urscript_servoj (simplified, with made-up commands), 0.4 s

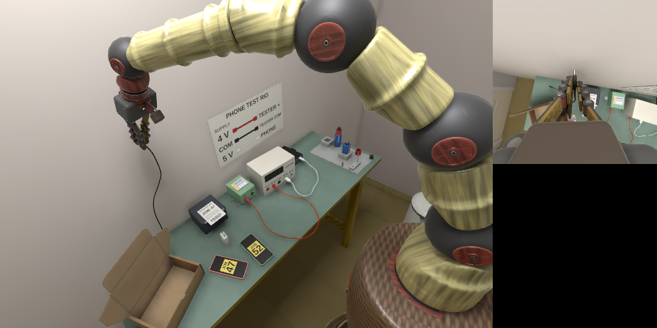R joints -6 24 16 60 -7 54 15, 836 63 469, 45 -5 -89, -11 -99 0, 8. Torso joints 271. Base. Camera 203 426 844, 46 -63 -63, -86 -49 -14
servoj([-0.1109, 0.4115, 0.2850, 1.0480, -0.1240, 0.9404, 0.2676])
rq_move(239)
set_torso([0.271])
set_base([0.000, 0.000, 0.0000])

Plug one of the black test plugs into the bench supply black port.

rq_move(255)
set_base([0.000, 0.000, -0.0003])
